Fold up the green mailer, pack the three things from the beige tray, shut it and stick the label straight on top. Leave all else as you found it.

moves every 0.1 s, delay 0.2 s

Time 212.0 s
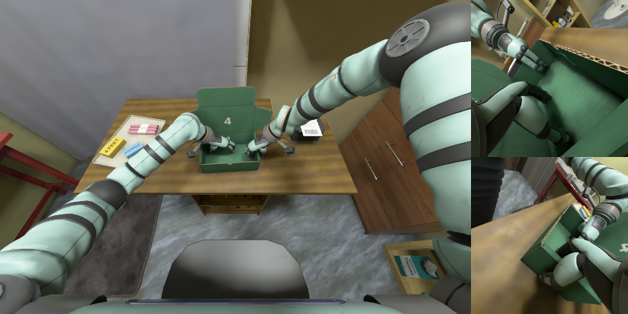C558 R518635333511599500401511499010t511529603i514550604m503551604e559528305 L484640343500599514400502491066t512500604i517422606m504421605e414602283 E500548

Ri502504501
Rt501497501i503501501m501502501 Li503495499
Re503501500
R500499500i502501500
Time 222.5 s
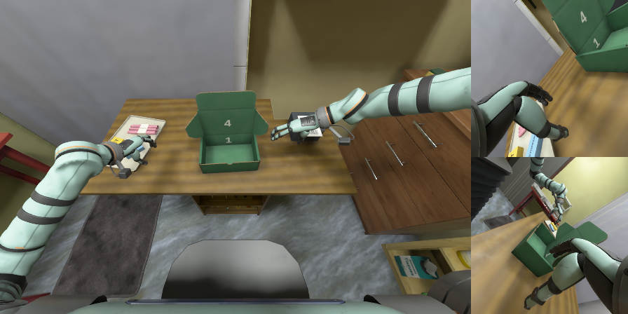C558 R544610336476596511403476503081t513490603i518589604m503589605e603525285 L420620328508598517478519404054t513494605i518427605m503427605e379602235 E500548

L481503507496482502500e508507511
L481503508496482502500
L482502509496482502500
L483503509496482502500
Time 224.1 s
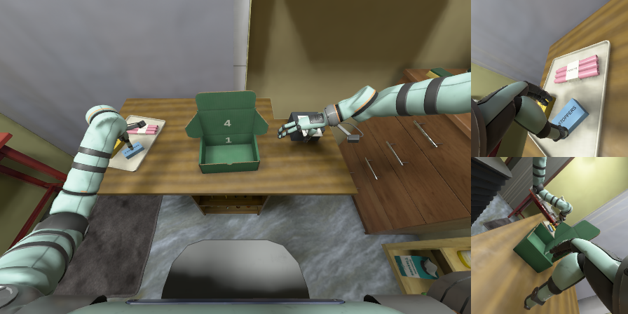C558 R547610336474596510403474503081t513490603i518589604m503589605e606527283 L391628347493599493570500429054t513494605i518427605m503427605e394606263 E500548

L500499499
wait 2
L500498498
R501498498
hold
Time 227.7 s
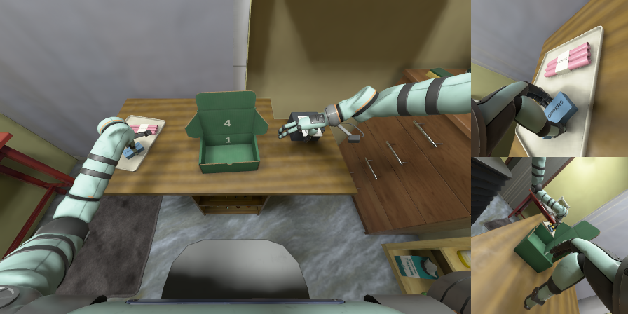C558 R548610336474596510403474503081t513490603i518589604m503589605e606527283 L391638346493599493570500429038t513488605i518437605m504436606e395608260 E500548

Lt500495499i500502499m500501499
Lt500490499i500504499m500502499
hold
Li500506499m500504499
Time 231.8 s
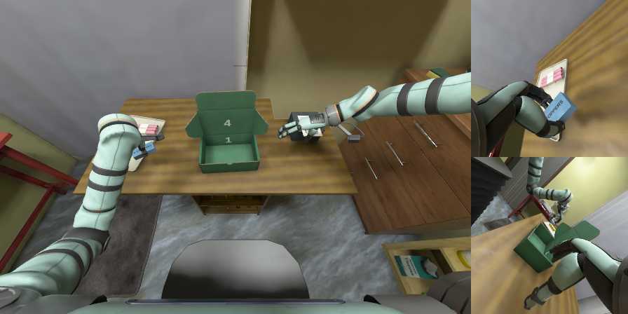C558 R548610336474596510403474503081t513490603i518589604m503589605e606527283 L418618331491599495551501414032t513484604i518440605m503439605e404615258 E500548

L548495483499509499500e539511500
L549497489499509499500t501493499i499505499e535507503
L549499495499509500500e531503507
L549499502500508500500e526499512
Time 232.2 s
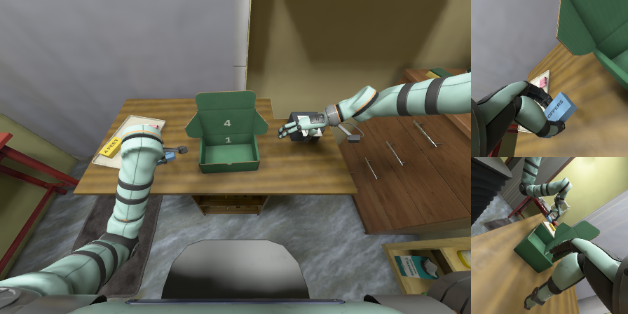C558 R548610336474596510403474503081t513490603i518589604m503589605e606527283 L439616323490599496539500408032t513484604i518440605m503439605e420621257 E500548

L548499508500509499500e520495518
R499498499 L543499516500509499500e510489525
L540499524500509499500e502483533
L538501527500509499500e497479535
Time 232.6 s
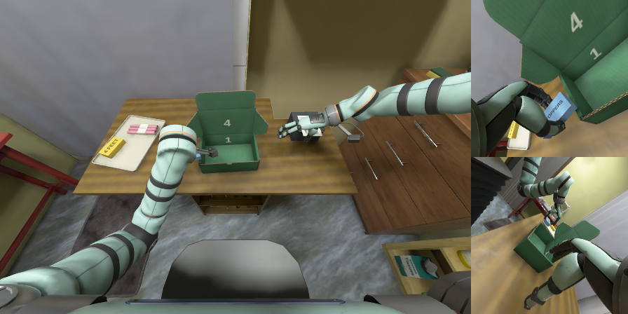C558 R548610336474596510403474503081t513490603i518589604m503589605e606527283 L461616325490599497526500403032t514484604i517440605m503439605e432621261 E500548

L534507524500509499500e493479531
L523520515500507499500e484485519
L512534506501504499500e479493507
L504536501501502498500e480497500
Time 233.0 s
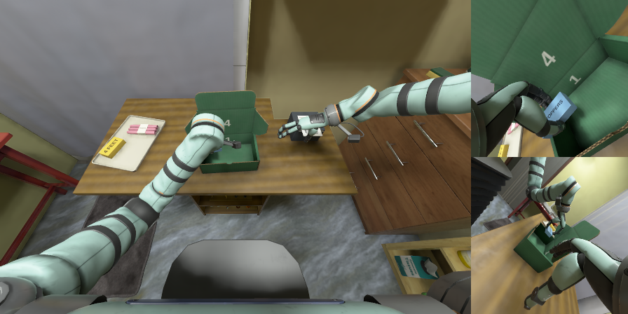C558 R548610336474596510403474503081t513490603i518589604m503589605e605527283 L477619336489599498513500401032t514484604i517440605m503439605e433613274 E500548

L499532500
L498524499
L498515499t499495500i500504500
L499507499t500498500i500501500m500501500
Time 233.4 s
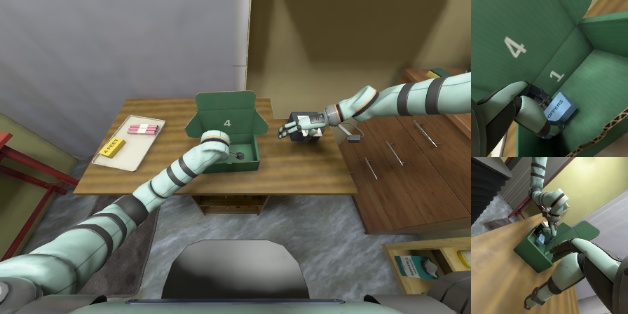C558 R548610336474596510403474503081t513490603i518589604m503589605e606527283 L480635337490599499511500401032t514484604i517440605m503439605e426612276 E500548

Lt500501500i500499500m500499500
Li500498500m500498500
Lt500502500i500498500m500498500
Lt500502500i500498500m500497500
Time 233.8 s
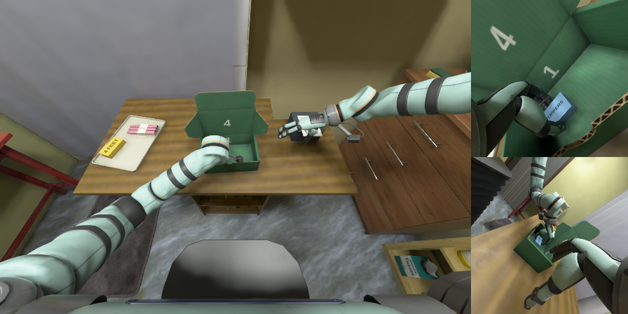C558 R548610336474596510404474503081t513490603i518589604m503589605e606527283 L479638336490599499511500401034t513486604i517439605m503439605e424612275 E500548

L499498500t500504500i500495500m500494500
Lt500503500
Li500496500
hold
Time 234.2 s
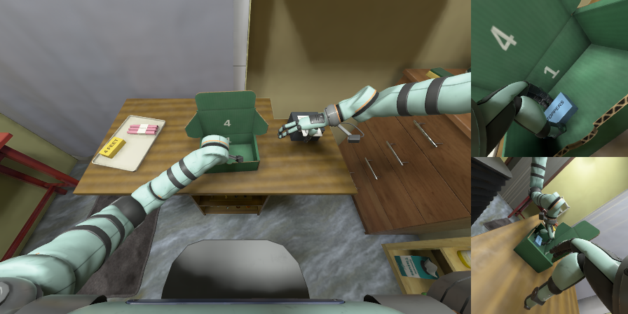C558 R548610336474596510404474503081t513490603i518589604m503589605e606527283 L479638337490600499511500401042t513489604i517435605m503434605e424612275 E500548

hold
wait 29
L499477499
L499456497t500502500i500498500m500498500e513498506
L498453487t499506500i500494500m500494500e518502501
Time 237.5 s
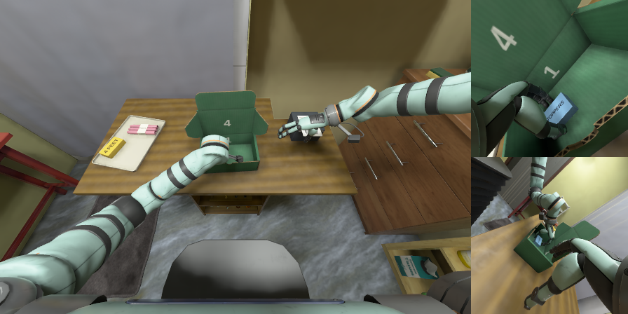C558 R548610336474596510404474503081t513490603i518589604m503589605e606527283 L479637337490599499511500401046t513490604i517432605m503432605e424612275 E500548

L496458478
L488472477500496501500t500504500
L478487479500492501500
L464495483499489501500
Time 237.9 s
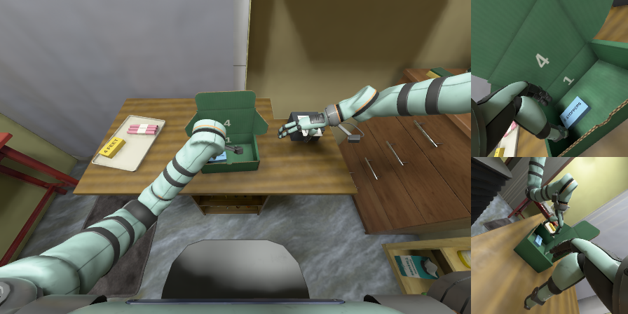C558 R548610336474596510404474503081t513490603i518589604m503589605e606527283 L478618331491600499511500401056t512495604i518427605m503426605e432614273 E500548

L453498487499487501500e495511479
L450499490500487501500
L452500493500487501500
L454501496500487500500
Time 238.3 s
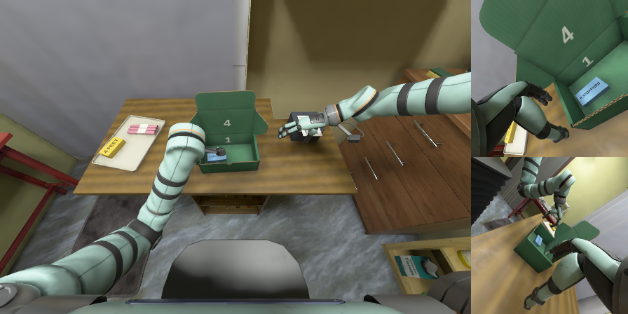C558 R548610336474596510404474503081t513490603i518589604m503589605e605527283 L461616325491600497528500404057t513496604i518426605m503426605e435620263 E500548

L455502499500488500500e480501494
L456503503500488501500e476498498
L457502506500487501500
L457502507500487501500
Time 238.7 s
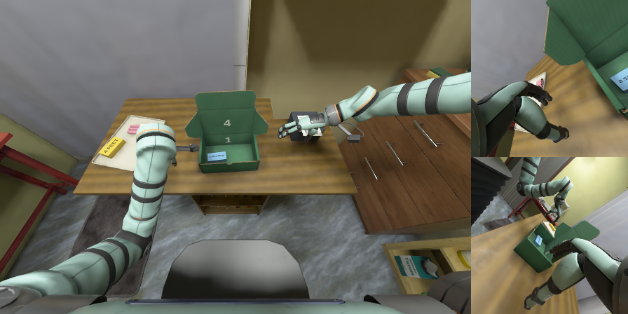C558 R548610336474596510404474503081t513490603i518589604m503589605e606527283 L441617324492600496545500411057t513496604i518426605m503426605e428622258 E500548

L458503508500488501500
L457503508500488500500
L457503509500487500500
L458503510500487501500
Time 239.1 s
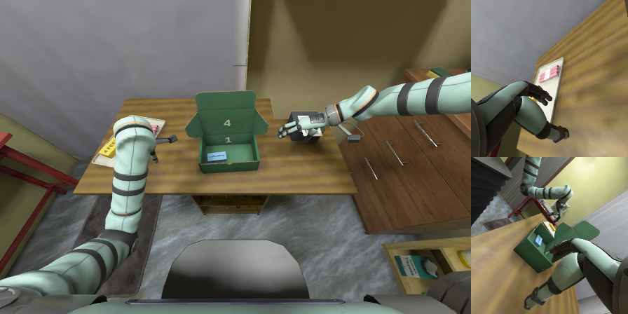C558 R548610336474596510404474503081t513490603i518589604m503589605e606527283 L422618328492599493562500421057t513496604i518426605m503426605e419621258 E500548

L458504510501488501500
L459504511501488500500e474487505
L459504513500488500500e475485508
L459504514500488501500e478483509
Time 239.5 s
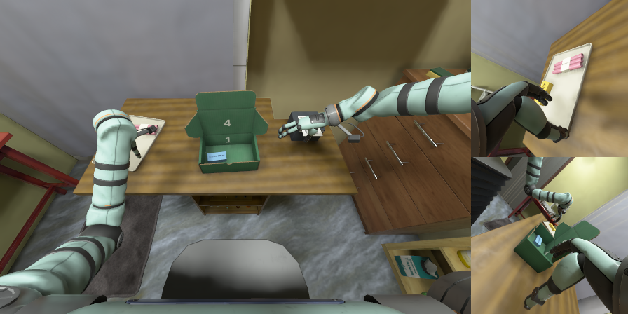C558 R548610336474596510403474503081t513490603i518589604m503589605e606527283 L403621333494599492576499435057t513496604i518426605m503426605e410617259 E500548

L459505515501488501500
L460505517501488500500
L460506519501488500500
L461506521501488501500
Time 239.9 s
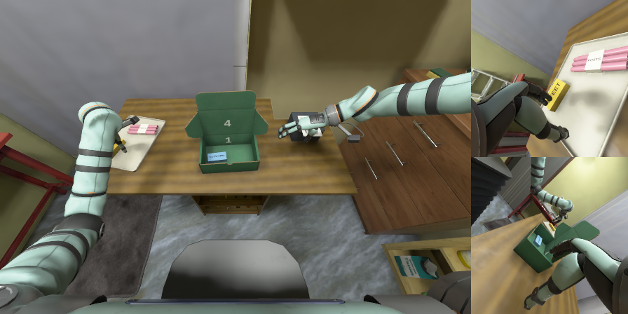C558 R548610336474596510403474503081t513490603i518589604m503589605e606527283 L385624340495599490587499451057t513496604i518426605m503426605e401610263 E500548

L464506521500489501500
L478503513500493501500
L493499503501498501500
L501498499
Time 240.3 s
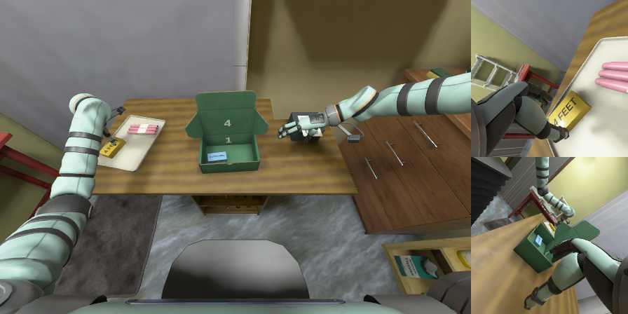C558 R548610336474596510403474503081t513490603i518589604m503589605e606527283 L369627349497599489594499467057t513496604i518426605m503426605e396601272 E500548

hold
hold
hold
L501499500
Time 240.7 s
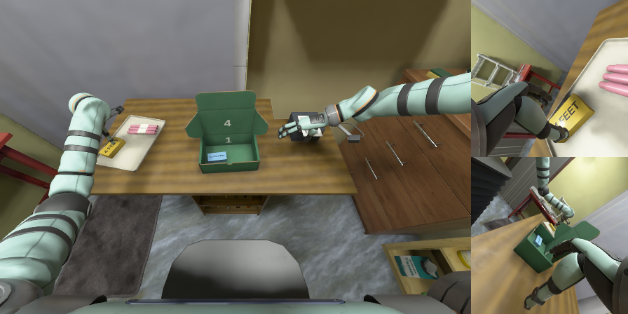C558 R548610336474596510403474503081t513490603i518589604m503589605e606527283 L368627350497599490594500467057t513496604i518426605m503426605e396600273 E500548

L502498500
hold
hold
hold
hold
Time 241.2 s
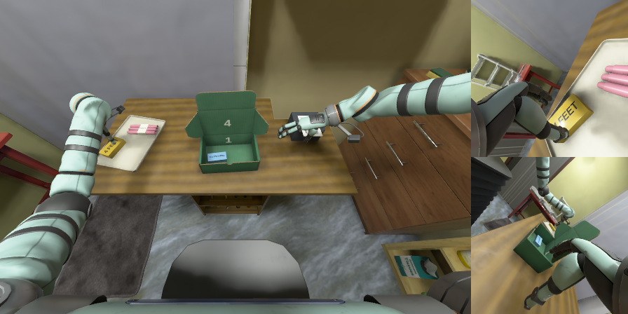C558 R548610336474596510403474503081t513490603i518589604m503589605e606527283 L369627350497599490594500467057t513496604i518426605m503426605e396600273 E500548

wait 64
L501513499e497500498
L501526499t500497500i500503500m500503500
L500523498t500494500i500505500m500505500
L500514498i500505500m500505500
L500506499t500495500i500505500m500505500
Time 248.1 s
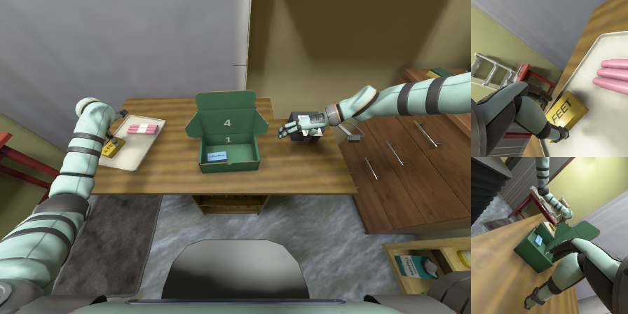C558 R548610336474596510403474503081t513490603i518589604m503589605e606527283 L369631350496599490594500467057t513496604i518426605m503426605e395600272 E500548

L500500499t500496500i500505500m500505500
Lt500501500i500505500m500505500
Lt500497500i500501500m500500499
Lt500492500i500502500m500500499
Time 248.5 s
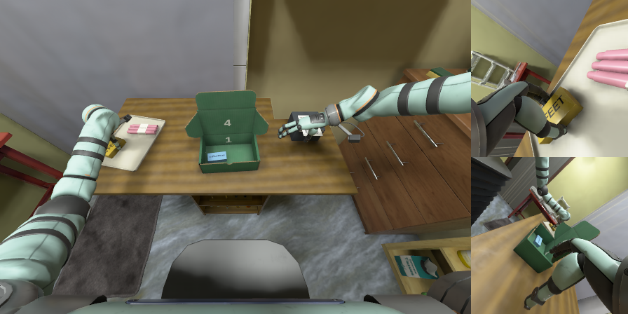C558 R548609336474596510403474503081t513490603i518589604m503589605e606527283 L369637350497599490594500467045t513490605i517432605m503432605e396601271 E500548

Lt500489499i500503499
Li500505499m500503500
Li500506500m500504500
Lm500505500
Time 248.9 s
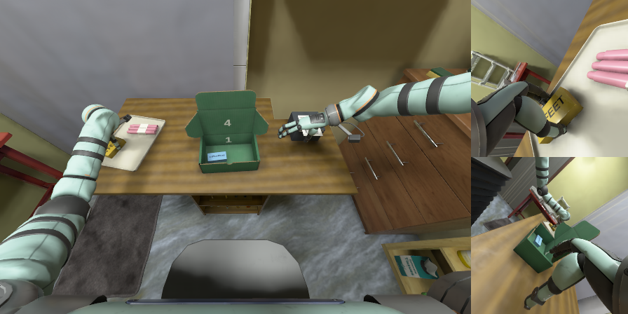C558 R548609336474596510403474503081t513490603i518589604m503589605e606527283 L369637350497599490594500467044t513489605i517433605m503432605e396601271 E500548

hold
hold
hold
hold
L500497498
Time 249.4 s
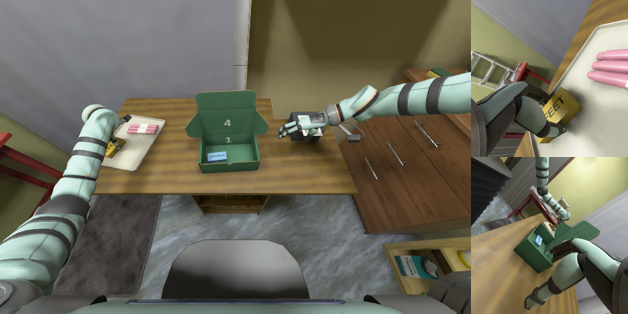C558 R548609336474596510403474503081t513490603i518589604m503589605e606527283 L369637350497599490594500467042t513488604i518434606m503434605e396601271 E500548

hold
L500498499
hold
hold
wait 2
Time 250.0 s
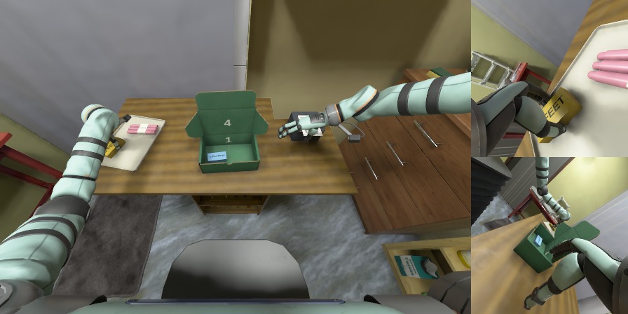C558 R548609336474596510403474503081t513490603i518589604m503589605e606527283 L369637350497599490594500467041t513488604i518434606m503434605e396601271 E500548

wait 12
L503487498500501500500
L508475496500504500500
L522470491500507500500
L535470485500510500500
L542476482500511500500t501493499i500505499m500502499e513516491
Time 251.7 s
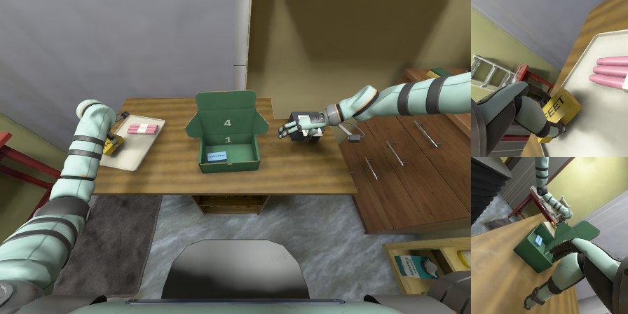C558 R548609336474596510403474503081t513490603i518589604m503589605e606527282 L371630349496599490593500463041t513488604i518434606m503434605e396601271 E500548

L544483481499511500500e516516492
L545487481499511499500
L547489480499511499500
L549490479499512500500
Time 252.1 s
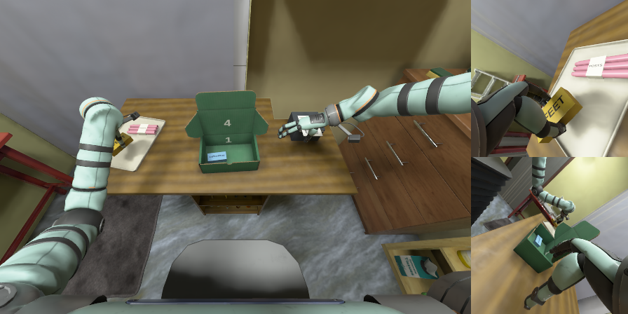C558 R548610336474596510403474503081t513490603i518589604m503589605e606527283 L390621341494599492585501448041t513488604i518435605m503434605e401609266 E500548

L550491478499512500500e534517493
L550492479500511499500e541516494
L551494480500511499500e547515493
L551495481499511500500e543511493
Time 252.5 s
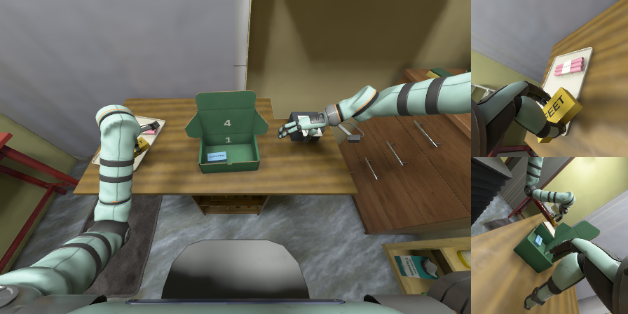C558 R548610336474596510403474503081t513490603i518589604m503589605e606527283 L411617332493599493575501433041t513488604i518435605m503434605e414617262 E500548

L551496483499511500500e537507493
L551498486499512500500e532504494
L551498490499512499500e530502495
L551498497499511499500e528499500
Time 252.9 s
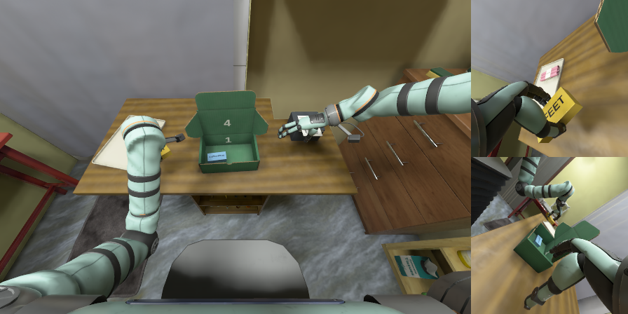C558 R548610336474596510403474503081t513490603i518589604m503589605e606527283 L433616324492599494562501422041t513488604i518435605m503434605e432623258 E500548

L552499503500511500500e520496506
L551499506500512500500e512494512
L550499509500512499500e507492517
L550499512500512499500e505489523
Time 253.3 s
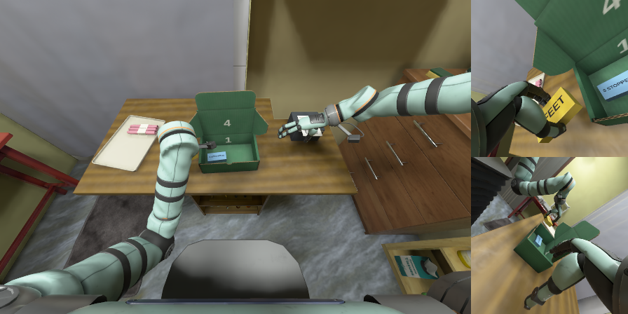C558 R548610336474596510404474503081t513490603i518589604m503589605e605527283 L456616324490599495548501412041t513488604i518435605m503434605e444623258 E500548

L550498515500512499500e506486527
L550498517500511499500e506482529
L549499518500511498500e504479531
L545500517500512498500e501478531
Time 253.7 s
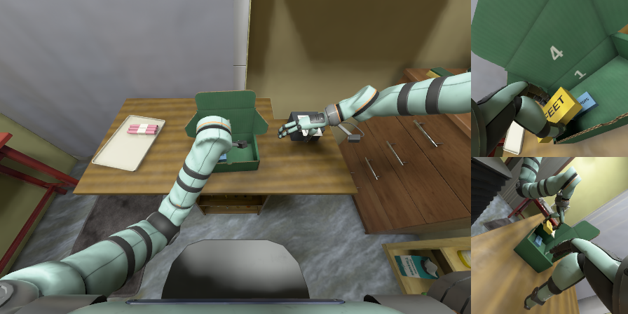C558 R548610336474596510403474503081t513490603i518589604m503589605e606527283 L479615330489599497531500405041t513488604i518435605m503434605e448618266 E500548

L540503515500512499500e499479529
L530518511500509499500e491484521
L518534506500506499500e483492513
L507538502501504498500
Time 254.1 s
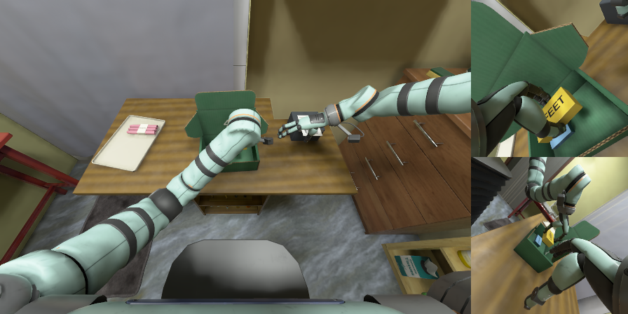C558 R547610336474596510404474503081t513490603i518589604m503589605e605527283 L498617337488599498515500401041t513488604i518435605m503434605e450609279 E500548

L500535500
L499526500
L499516499t500495500i500503500
L499506499t500498500i500501500m500501500
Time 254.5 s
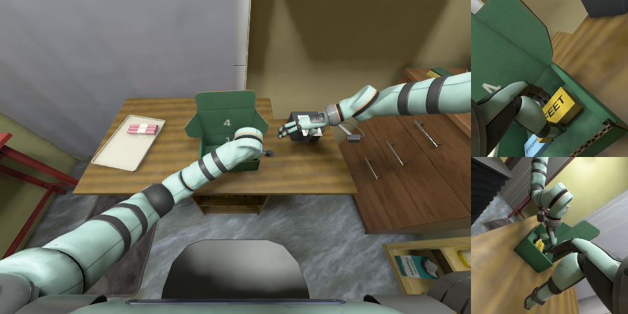C558 R547609336474596510403474503081t513490603i518589604m503589605e606527283 L502634338489599499510500401041t513488604i518435605m503434605e444608281 E500548

Lt500501500i500499500m500499500
Lt500501500i500499500m500498500
Lt500502500i500498500m500498500
L499499499t500502500i500497500m500497500
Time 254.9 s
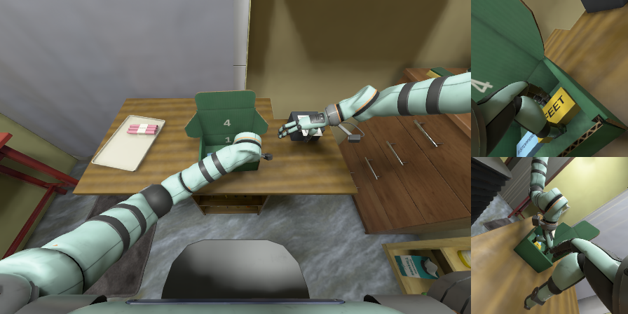C558 R548609336474596510404474503081t513490603i518589604m503589605e605527283 L502637338490599499510500401043t513489604i518434605m503433605e443608281 E500548

Lt500503500i500496500m500497500
hold
hold
Lm500499500
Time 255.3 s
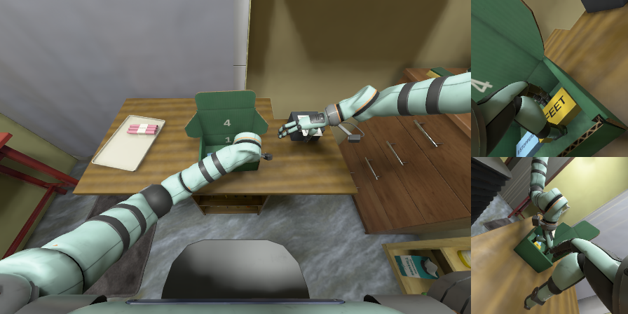C558 R548609336474596510404474503081t513490603i518589604m503589605e606527283 L502637338490600499510500401049t513491604i518430605m503430605e443608281 E500548

hold
hold
hold
hold
L498498499
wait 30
L499495499
L499479499
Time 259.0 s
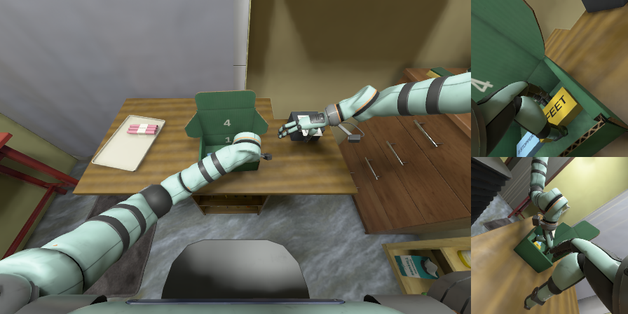C558 R547609336474596510404474503081t513490603i518589604m503589605e605527283 L501637338490600499510500401051t513493604i518429605m503429605e442608281 E500548

L499461498t500502500i500497500m500497500e509494504
L497454496t500508500i500492500m500492500e512495503
L494458493t500509500i500491500m500491500e514499499
L489474490e507504495
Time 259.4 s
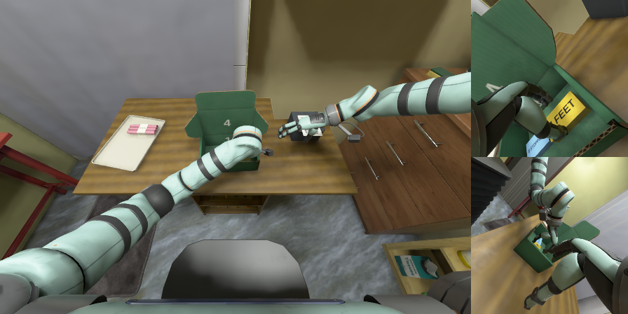C558 R548610336474596510404474503081t513490603i518589604m503589605e606527283 L501628338490600499510500401052t513493604i518428605m503428605e445607281 E500548

L483488489500501501500
L475495488
L467498487
L461498485500501500500e476513485
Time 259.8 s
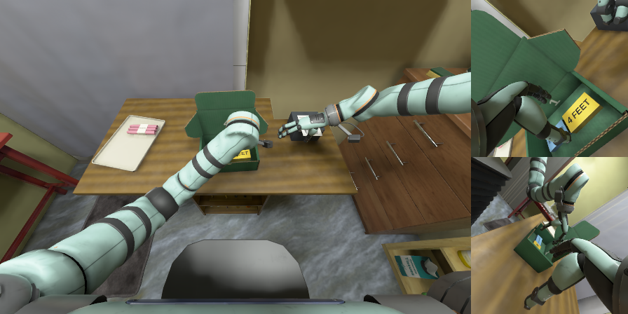C558 R547610336474596510404474503081t513490603i518589604m503589605e605527283 L497616334490600499509500400069t513501604i518420606m503420605e447609279 E500548

L456498485e471512484
L453499486499501501500e468510484
L452499488499501501500
L454499490
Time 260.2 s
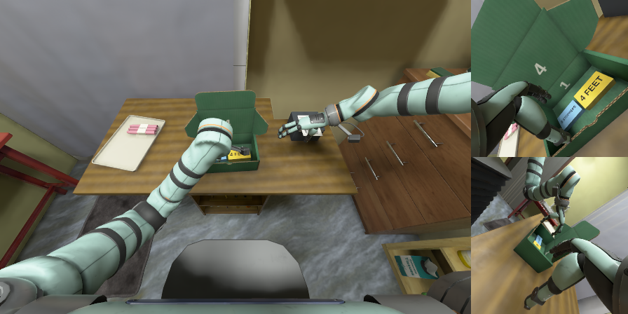C558 R547610336474596510404474503081t513490603i518589604m503589605e605527283 L483616329491600500508501400070t513502604i518420605m503420605e436616271 E500548

L456499491500501500500
L458500493500502501500e459496487
L459500495e459493488
L459501498500501500500
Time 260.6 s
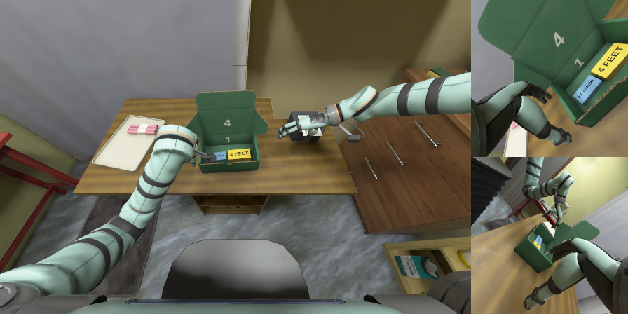C558 R548610336474596510404474503081t513490603i518589604m503589605e606527283 L460616325490600500506500400070t513502604i518420605m503420605e421618264 E500548

L461502500500501500500
L463501504500501500500
L465502507500501500500
L466502510500501500500
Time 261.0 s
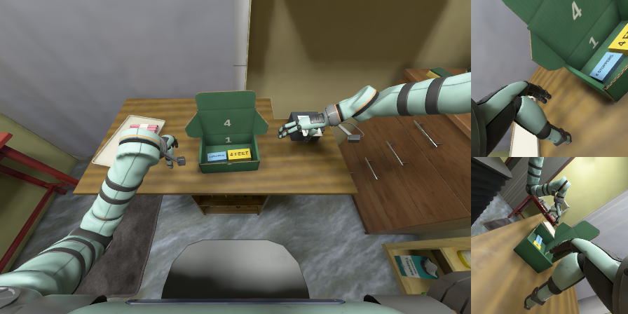C558 R548610336474596510404474503081t513490603i518589604m503589605e606527283 L442617324490599500504500400070t513502604i518420605m503420605e404615258 E500548

L467502513500501501500
L468503516500501501500
L469504518500501500500
L470504520500501500500
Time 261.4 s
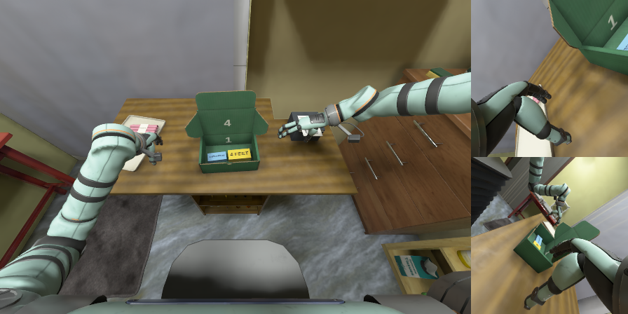C558 R548610336474596510403474503081t513490603i518589604m503589605e606527283 L427618329490599500502500400070t513502604i518420605m503420605e393610253 E500548

L471503523501501500500
L472504526501501500500
L473504528500501500500
L475505531500502500500
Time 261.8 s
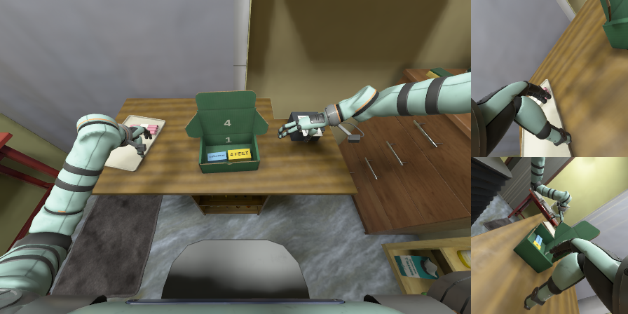C558 R548610336474596510403474503081t513490603i518589604m503589605e606527283 L414621339490600500500500400070t513502604i518420605m503420605e388606254 E500548

L477505535
L478505538501501501500
L479506540501501501500
L480506544501501501500
